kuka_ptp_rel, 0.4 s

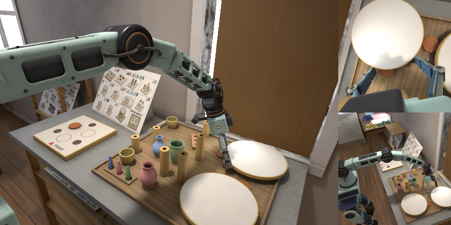R joints 8 78 -5 45 -16 47 63, 732 -198 38, 15 -31 -94, -88 -48 2, 125. Torso joints 427. Base. Camera 55 -403 539, 73 52 -44, 59 -81 2

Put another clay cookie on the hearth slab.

PTP_REL {A1 0.24, A2 0.62, A3 0.14, A4 -1.29, A5 0.08, A6 0.45, A7 -0.55}
GRIP(124.8)
